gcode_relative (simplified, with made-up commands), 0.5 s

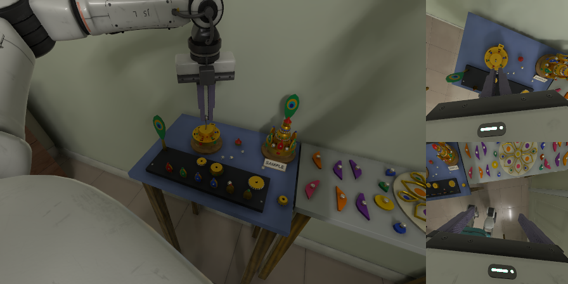R 404 -175 362, 0 0 -100, 0 -100 0, 128. L 476 346 125, 7 7 -99, 71 -70 1, 10. Base. Head 38 43. Camera 134 51 437, 58 46 -68, 62 -78 0

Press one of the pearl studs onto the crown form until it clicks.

T2 G91 G1 X-5.3 Y-6.3 Z-59.7 A0.1 B0.0 C0.3 S0.2
